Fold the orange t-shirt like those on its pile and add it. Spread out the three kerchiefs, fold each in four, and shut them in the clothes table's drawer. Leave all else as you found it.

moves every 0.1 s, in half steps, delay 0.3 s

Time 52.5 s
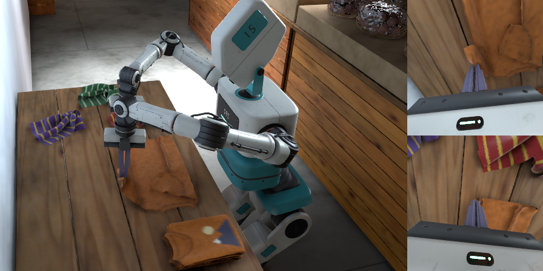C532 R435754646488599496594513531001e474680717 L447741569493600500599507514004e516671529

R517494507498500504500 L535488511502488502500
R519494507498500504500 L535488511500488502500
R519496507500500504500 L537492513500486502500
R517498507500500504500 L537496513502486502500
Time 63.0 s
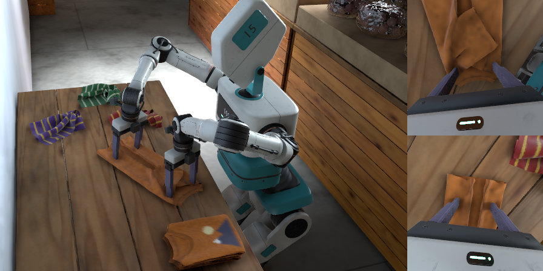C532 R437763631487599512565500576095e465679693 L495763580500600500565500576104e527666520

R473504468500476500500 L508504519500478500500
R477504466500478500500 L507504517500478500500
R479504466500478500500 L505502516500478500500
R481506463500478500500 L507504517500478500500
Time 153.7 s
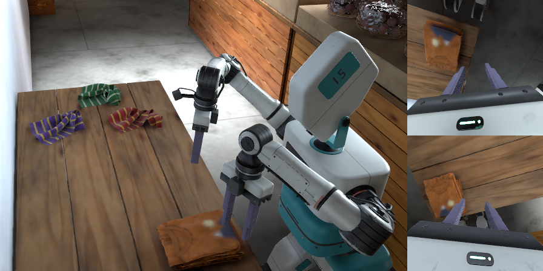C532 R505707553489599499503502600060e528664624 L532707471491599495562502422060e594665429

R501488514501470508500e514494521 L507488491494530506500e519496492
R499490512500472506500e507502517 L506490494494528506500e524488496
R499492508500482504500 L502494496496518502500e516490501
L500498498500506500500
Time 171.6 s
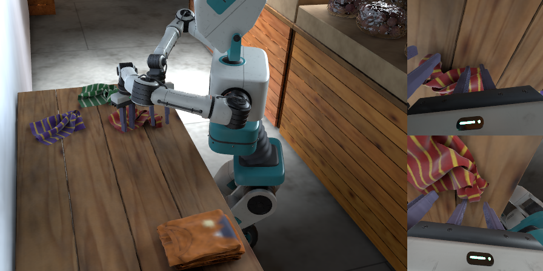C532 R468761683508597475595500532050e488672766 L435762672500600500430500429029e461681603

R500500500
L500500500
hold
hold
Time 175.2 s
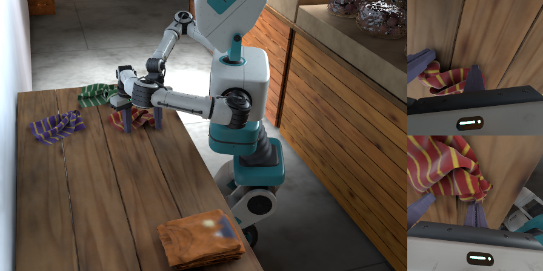C532 R466763682508597475595500531002e487674765 L435764672501600501430501429000e460682603

hold
hold
hold
hold
R494486504 L500488494
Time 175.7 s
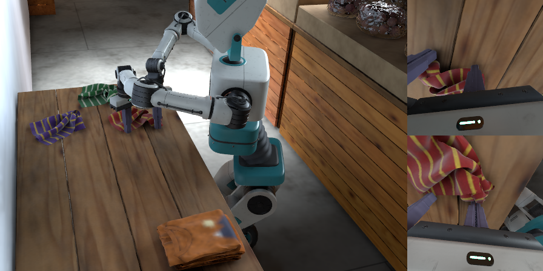C532 R465763681507597475595501531002e486674764 L435764672502600501430502429000e460682603

R497468510502498498500 L495468486496500506500
R503458514504490498500 L492456481497496508500
R503460512504478504500 L494458478498492504500
R501464514504474506500 L496462478500490500500
R499464514504474506500 L498462478500488500500
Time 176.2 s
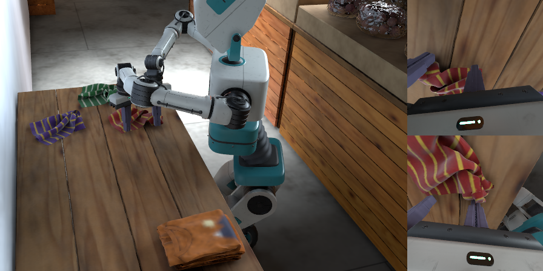C532 R465758683508597476594500534002e488672765 L434758670499600500431499428000e461679601

R497464516504472506500 L500462476500488500500
R493464517505472508500 L502464474500488500500
R493464517505472508500 L502464472498488500500
R493464517505472508500 L506464471498488500500
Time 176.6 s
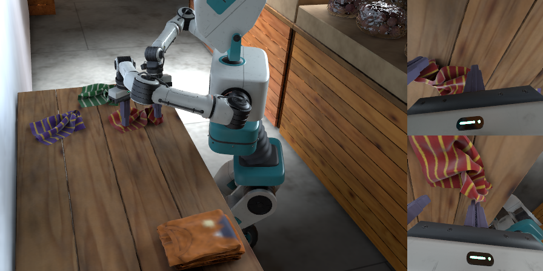C532 R465751686508598480586503550002e489670766 L433751666499600500436499423000e461675597

R489464519504474506500e510482501 L508464471500488500500
R487466519504476506500 L508468473500488498500
R493478511502484504500 L505480484
hold
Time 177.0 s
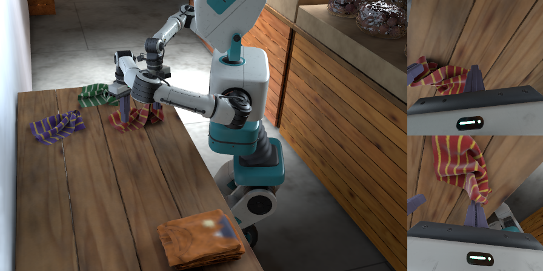C532 R463743690506599485574506567002e491667767 L434743659498600499443498418000e463671591

L502500500500500500500
hold
hold
hold
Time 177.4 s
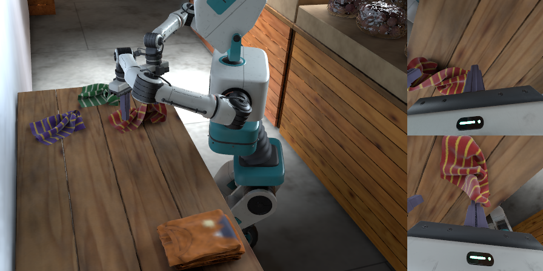C532 R462739692505599487567506574002e493665767 L435739656499600499447499415000e464668587

hold
R500502500
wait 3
R503500510498488506500 L499510508500506500515
R505500518495476510500 L499518516500512500529
R508500519493470513500 L500520522500514498500
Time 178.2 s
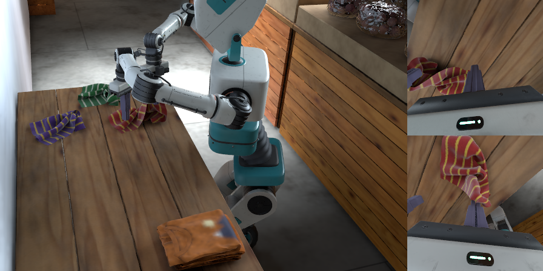C532 R462739691505599487567506574002e493665767 L435739656499600499447499415000e464668587

R507500517495470512500 L500522522500514498540
R507502515495472512500 L500524522502514500536
R505502516495472512500 L500524524502514500516e496508520
R505500514495474510500 L500526526500514500500
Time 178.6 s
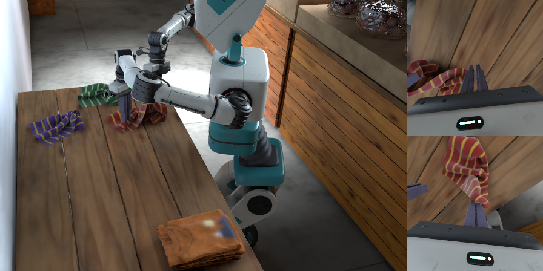C532 R463739695499599483550515586002e498668774 L435743661500600499439499421030e463671591

R507502511496476506500 L500528526500514500500
R507504511496476506500 L500530526500512500500
R505504512496476506500 L500530526500512500500
R505504510496478506500 L500532528500512500500
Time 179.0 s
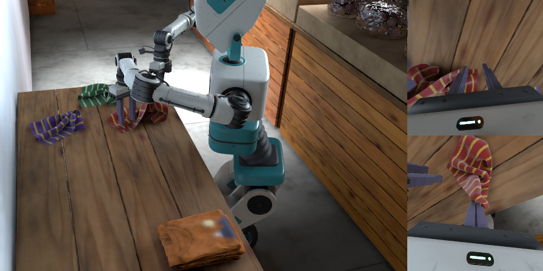C532 R465739698495598479531522593002e503671779 L435749666500600500431500428046e462674596

R503504508496480506500 L500532528500512500500
R502504504498486504500 L499520518
L500506506502502502500
hold
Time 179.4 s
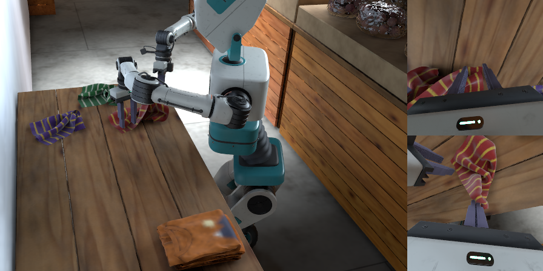C532 R466740700495597475513525596002e507675782 L435756672501600499424500435046e461678603

hold
hold
L500508502
L500518502
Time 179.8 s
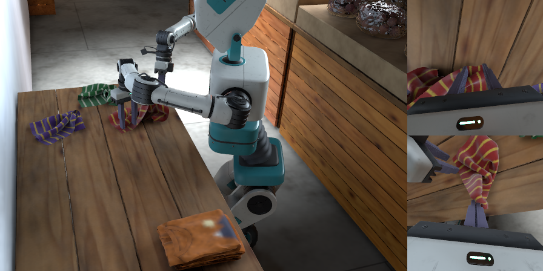C532 R466740701495597475511525596002e507675783 L435757673500600500424500435046e461679603

L502522504
L502520504
L502520504
L502518504
L500510502
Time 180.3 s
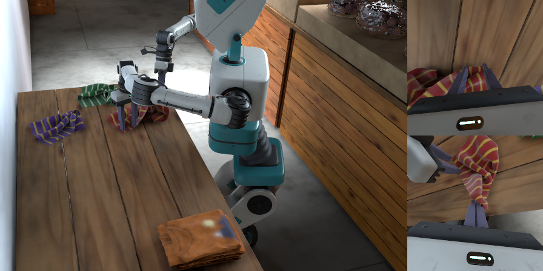C532 R466740701495597475511525596002e507675783 L436760673500600500424500435046e461681604

hold
L500500500
hold
L500502500
